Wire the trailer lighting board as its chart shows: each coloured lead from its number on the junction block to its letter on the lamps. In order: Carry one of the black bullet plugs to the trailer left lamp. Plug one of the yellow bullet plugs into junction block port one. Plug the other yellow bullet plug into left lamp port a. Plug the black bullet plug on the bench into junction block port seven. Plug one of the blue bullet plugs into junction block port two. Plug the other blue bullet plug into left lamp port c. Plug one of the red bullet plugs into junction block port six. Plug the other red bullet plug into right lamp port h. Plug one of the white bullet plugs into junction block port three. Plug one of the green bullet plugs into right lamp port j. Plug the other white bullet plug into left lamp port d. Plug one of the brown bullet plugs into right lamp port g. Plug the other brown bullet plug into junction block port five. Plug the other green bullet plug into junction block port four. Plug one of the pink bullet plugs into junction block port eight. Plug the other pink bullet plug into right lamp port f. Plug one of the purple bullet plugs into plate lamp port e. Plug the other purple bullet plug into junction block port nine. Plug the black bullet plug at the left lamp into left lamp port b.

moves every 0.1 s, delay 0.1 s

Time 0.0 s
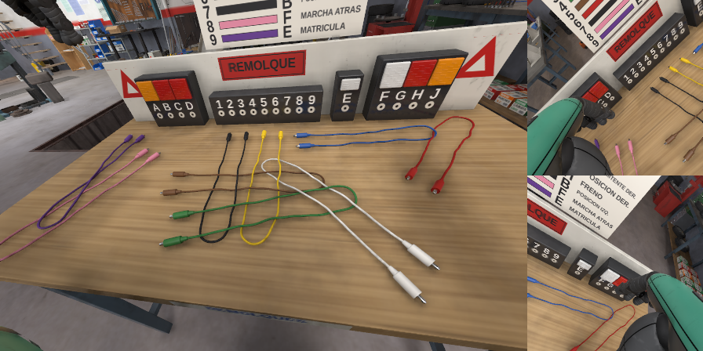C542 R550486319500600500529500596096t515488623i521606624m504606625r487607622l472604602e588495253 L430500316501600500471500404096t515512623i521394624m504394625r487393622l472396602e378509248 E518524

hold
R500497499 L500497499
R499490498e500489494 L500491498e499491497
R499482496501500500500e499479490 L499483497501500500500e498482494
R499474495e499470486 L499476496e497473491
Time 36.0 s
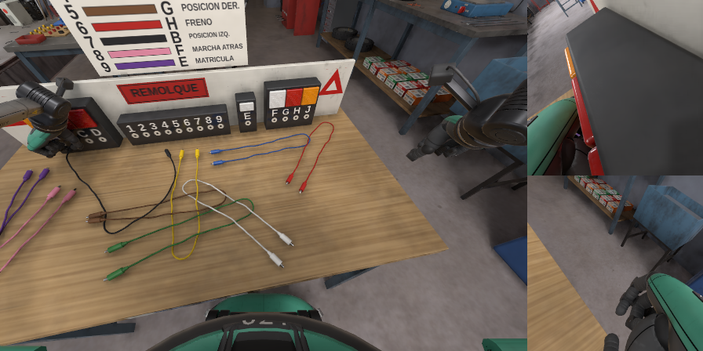C552 R588579329483597520576500564012t517527606i517567607m506543574r490540566l479539560e630532235 L352604357498599516599500511001t519465606i519444608m506455562r490456556l478458551e384539267 E500546

L499501506
Lt501489495i502512493
Lt501487493i502514491
Lt502485492i503515490
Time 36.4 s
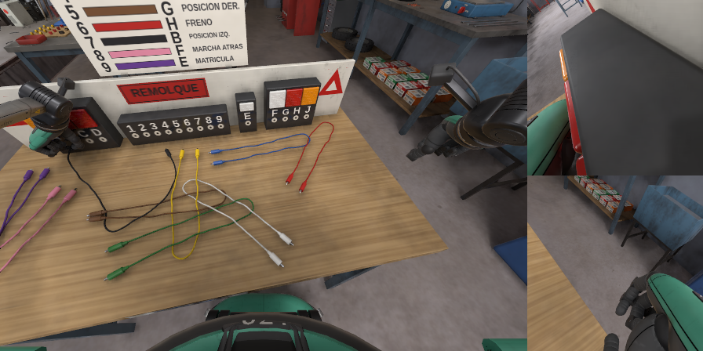C552 R588579329483596520576500564012t517527606i517567607m506543574r490540566l479539560e629532235 L352604358498599516599500511001t518465606i518444608m506455562r490456556l478458551e385539269 E500546

Lt502483490i504517488
Lt503481488i504519486
L500500504t503480487i504520485
L500500506
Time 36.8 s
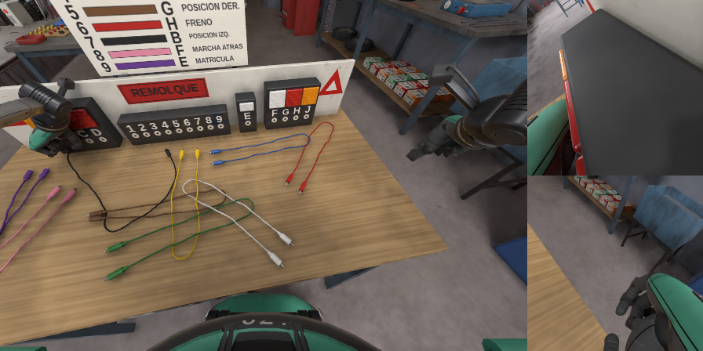C552 R588579329483597520576500564012t517527606i517567607m506543574r490540566l479539560e630532235 L352604358498599516599500511001t518465606i519444608m506455562r490456556l478458551e385539269 E500546

L500500508t503480488
L501500509
L502500509500500500500
L501500509
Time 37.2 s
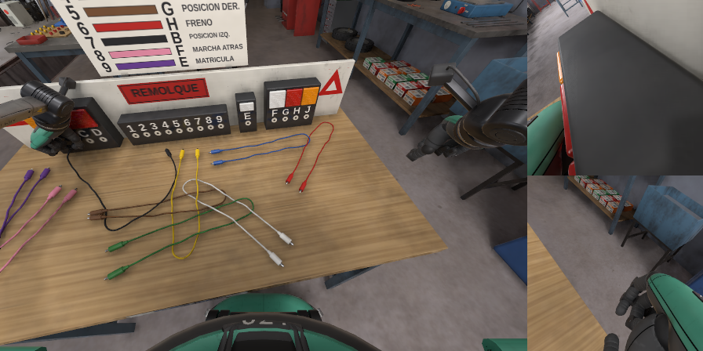C552 R588578329483596520576500564012t517527606i517567607m506543574r490540566l479539560e629532235 L352604360498599516599500512000t516465605i519444608m506455562r490456556l478458551e386540271 E500546

L500500509
L498500508
L498500508
L498500508
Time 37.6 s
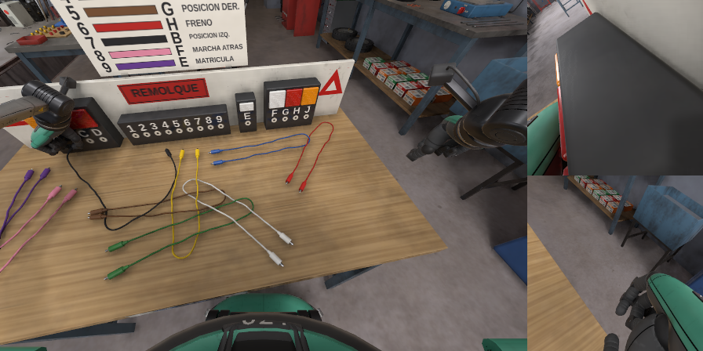C552 R588578329483596520576500564012t517527606i517567607m506543574r490540566l479539560e629532235 L351604360498599516599500512000t514465605i519444608m506455562r490456556l478458551e386540272 E500546

L499500509
L500500509
hold
hold
L501500504
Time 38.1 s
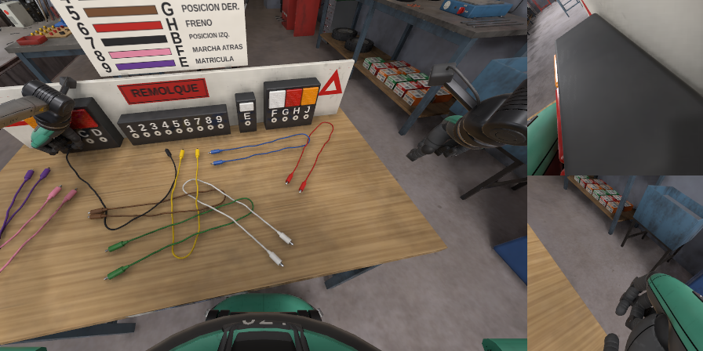C552 R588578329483596520576500564012t517527606i517567607m506543574r490540566l479539560e629532236 L351604360498599516599500512000t513464605i519444608m506455562r490456556l478458551e386540272 E500546

L502500500t505485492i503516490
L502500499t501495498i501506497
Lt499501500i499500500
Lt499501500i500499500
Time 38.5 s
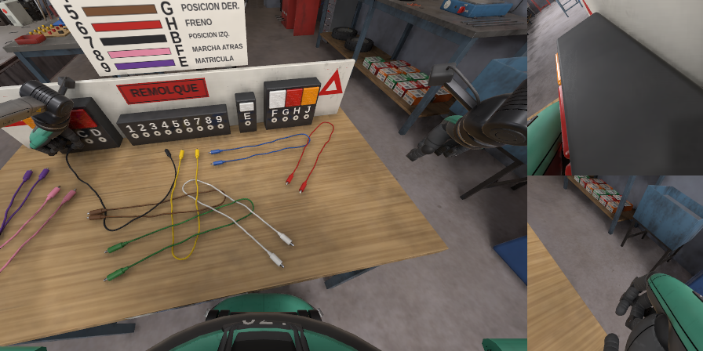C552 R588579329483597520576500564012t517527606i517567607m506543574r490540566l479539560e630532235 L352604359498599517599500512001t515465606i519443608m506455562r490456556l478458551e385539270 E500546

Lt499502500i500498500
Lt499503499i500498499
Lt500505501i500497499
Lt500504500i500497499
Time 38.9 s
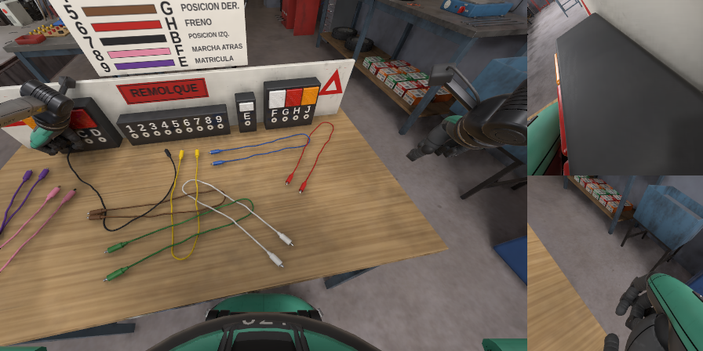C552 R588579329483597520576500564012t517527606i517567607m506543574r490540566l479539560e630532235 L352604359498599516599500512005t513468605i518440608m506455562r490456556l478458551e385539270 E500546

Lt501501500i500496500m500501502r500501501l500501501
L500498498t502499500i499498500m500502506r500502505
L500496498t503498500m500502507r500502504l500502505
L500490496t503499501m500501507r500502506l501501504
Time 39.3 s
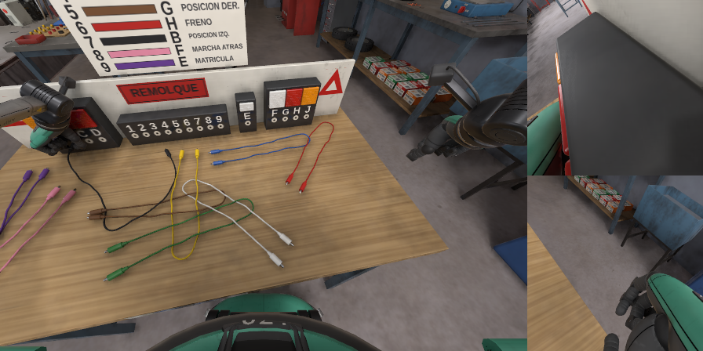C552 R588579329483597520576500564012t517527606i517567607m506543574r490540566l479539560e630532235 L352604359498599516599500512008t515470606i518437608m506456566r490458558l478459552e385539270 E500546

L502485494m500500506r500500504l501502504
L507481490l501500504
L516480487t501503500i500497500r500500502l500500504
L532482487501500500500t500504500m500500501r500500502
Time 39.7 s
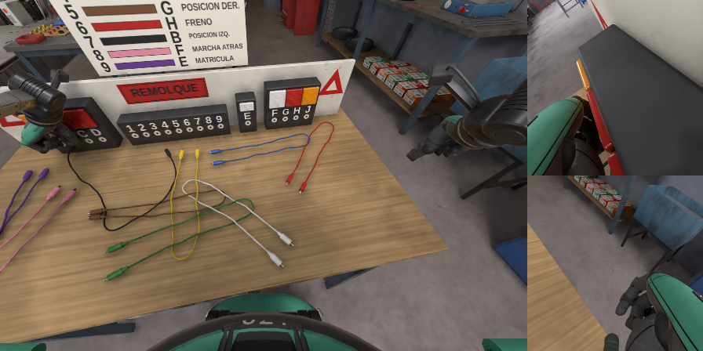C552 R588579329483597520576500564012t517527606i517567607m506543574r490540566l479539560e630532235 L355597355498599516599500512008t517469607i518436608m506457573r490458564l479461558e382537265 E500546

L548484489502500500500i500497500m500500501
L559489494502501500500t500502500r500501501
L562494497502501500500r500501501
L563498500502501500500
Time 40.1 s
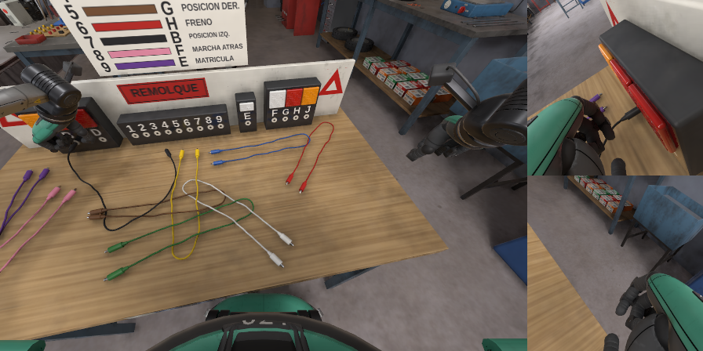C552 R588579329483597520576500564012t517527606i517567607m506543574r490540566l479539560e630532235 L376592352497598520599501511013t517473606i518433608m506457574r490459565l478461560e381536263 E500546

L562501502502500500500
L562503503502500499500e514500523
L562504504502501499500
L562505505502501500500
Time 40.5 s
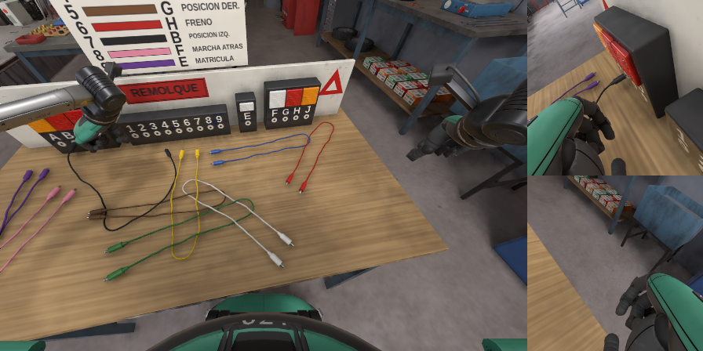C552 R588579329483597520576500564012t517527606i517567607m506543574r490540566l479539560e630532235 L397593353497597522599500511013t517473606i518433608m506457574r490460566l478461560e384536268 E500546

L562508505502501500500
L561510505
L558512505501501500500
L548513505501500500500
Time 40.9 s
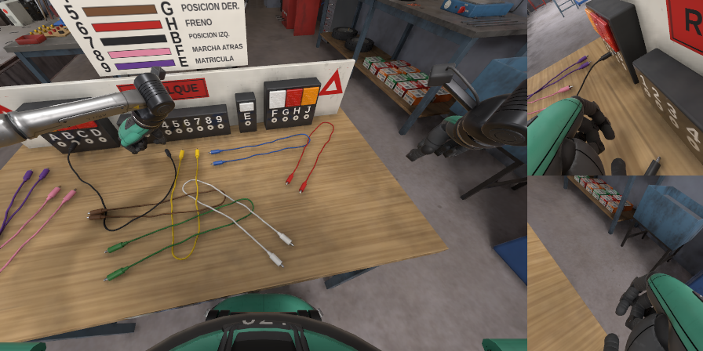C552 R588579329483597520576500564012t517527606i517567607m506543574r490540566l479539560e630532235 L421596355497597525600500510013t517473606i518433608m506457574r490460566l478461560e393539279 E500546

L536513504501500500500
L522512503
L512510501
L504506500
